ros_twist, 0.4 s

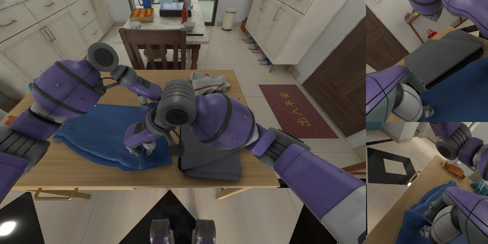R 335 113 844, -1 0 -100, 0 100 0, 0, tips 17 44 122, 22 58 125, 5 58 125, -13 53 122. L 500 109 844, 0 1 -100, 0 100 1, 1, tips 15 -41 123, 22 -58 126, 5 -58 125, -13 -53 122. Base. Head 0 54. Camera 182 0 1216, 58 0 -81, 0 -100 0

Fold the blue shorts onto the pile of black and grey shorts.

right_twist: {linear: {x: 0.000, y: 0.000, z: 0.006}, angular: {x: 0.00, y: 0.00, z: 0.00}}
right_gripper: {position: 0.000}
right_thumb: {thumb_x: 0.000, thumb_y: 0.002, thumb_z: -0.002}
right_index: {index_x: 0.001, index_y: -0.006, index_z: -0.001}
right_middle: {middle_x: -0.002, middle_y: -0.002, middle_z: -0.002}
right_ring: {ring_x: -0.001, ring_y: -0.004, ring_z: 0.001}
left_twist: {linear: {x: 0.000, y: 0.000, z: 0.006}, angular: {x: 0.00, y: 0.00, z: 0.01}}
left_gripper: {position: 0.000}
left_thumb: {thumb_x: 0.000, thumb_y: -0.003, thumb_z: -0.002}
left_index: {index_x: -0.001, index_y: 0.002, index_z: -0.001}
left_middle: {middle_x: 0.000, middle_y: 0.004, middle_z: -0.002}
left_ring: {ring_x: 0.000, ring_y: 0.003, ring_z: -0.002}
cmd_vel: {linear: {x: 0.000, y: 0.000}, angular: {z: 0.000}}
head: {pan: 0.00, tilt: 0.00}
